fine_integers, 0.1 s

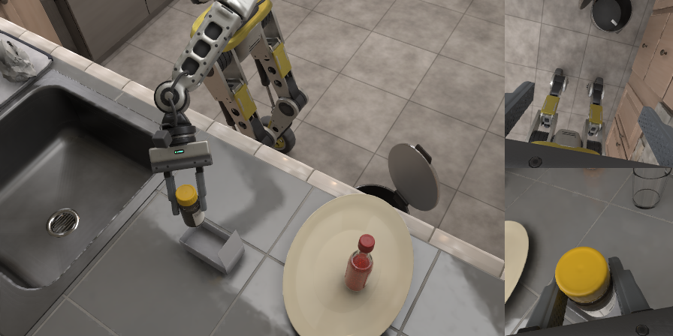R 376 -707 1091, 52 -59 -61, -75 -66 0, 42. L 404 -1 1199, 0 0 -100, 0 -100 0, 110. Camera 777 -994 1871, -36 45 -82, 83 55 -7
37590,-70676,109050,23138,-10416,11315,4180,40383,-50,119895,31408,12,17,11000

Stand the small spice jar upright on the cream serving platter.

38381,-70169,108951,23274,-10232,11382,3127,40378,-25,119901,31404,14,20,11000
